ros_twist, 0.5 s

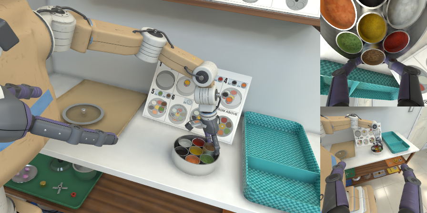R 279 -28 457, 18 86 -47, 96 -25 -8, 126, tips 0 -74 146, 0 74 147. L 489 537 60, 27 16 -95, -50 86 0, 46, tips 0 31 146, 0 -31 146. Base. Camera 473 -286 659, -21 84 -50, 94 31 12

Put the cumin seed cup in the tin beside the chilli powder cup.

right_twist: {linear: {x: 0.000, y: 0.000, z: 0.000}, angular: {x: 0.00, y: 0.00, z: 0.00}}
right_gripper: {position: 0.126}
right_thumb: {thumb_x: 0.000, thumb_y: 0.000, thumb_z: 0.000}
right_index: {index_x: 0.000, index_y: 0.000, index_z: 0.000}
left_twist: {linear: {x: 0.000, y: 0.000, z: -0.027}, angular: {x: 0.00, y: 0.00, z: 0.00}}
left_gripper: {position: 0.031}
left_thumb: {thumb_x: 0.000, thumb_y: 0.000, thumb_z: 0.000}
left_index: {index_x: 0.000, index_y: 0.000, index_z: 0.000}
cmd_vel: {linear: {x: 0.000, y: 0.000}, angular: {z: 0.000}}
